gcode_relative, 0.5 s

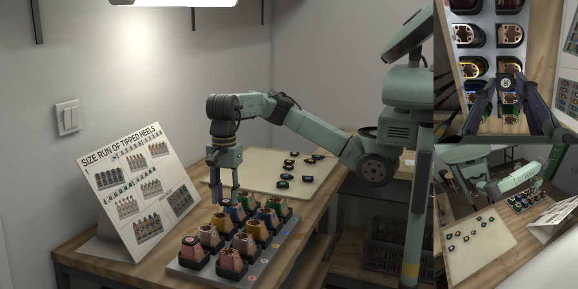R 567 361 979, -1 -1 -100, 100 0 -1, 38. Base. Camera 82 1337 1451, 44 -85 -29, -89 -46 -2

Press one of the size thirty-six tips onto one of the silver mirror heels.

G91 G1 X11.0 Y54.1 Z0.2 A0.2 B0.0 C0.0 S27.8
